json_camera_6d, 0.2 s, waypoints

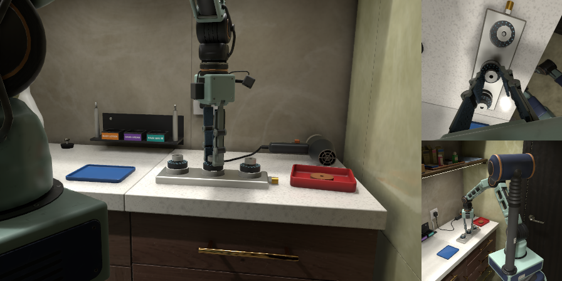R 7 32 800, 0 98 18, 41 17 -90, 37. Base. Camera 1107, 2 -98 -19
{"arm": {"position": [0.007, 0.032, 0.800], "rotation": [0.912, -0.072, 0.405, 0.411, 0.166, -0.896], "gripper": 0.037}, "base": [0.000, 0.000, 0.000]}

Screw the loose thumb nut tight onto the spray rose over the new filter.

{"arm": {"position": [0.007, 0.033, 0.800], "rotation": [0.619, -0.139, 0.773, 0.786, 0.117, -0.608], "gripper": 0.037}, "base": [0.000, 0.000, 0.000]}
